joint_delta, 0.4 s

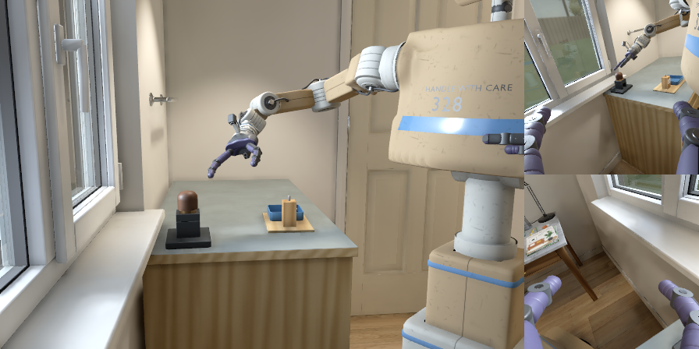R joints -67 57 62 102 -40 36 156, 309 -508 223, 75 50 -44, 41 -86 -29, 106, tips 0 -63 147, 0 59 148. L joints 3 37 8 136 -65 22 137, 270 106 322, 11 -99 -7, -98 -10 -18, 126, tips 0 75 146, 0 -74 147. Torso joints 536. Base. Camera 1037 348 389, -69 -71 -16, -72 70 0

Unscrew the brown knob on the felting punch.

R508622616411262404439490t500508501i500491501 L501500500500500500501500 B500500500
